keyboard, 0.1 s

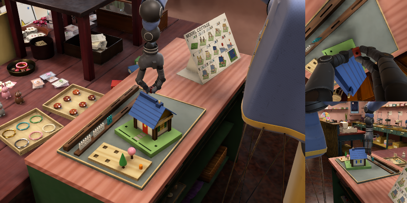R -6 933 1467, 1 100 1, 94 -1 33, 7, tips 0 -18 175, 15 17 178, -15 7 176. Camera 1107, 0 57 82, 100 0 0

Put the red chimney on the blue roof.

> d10 r13 s18 x7
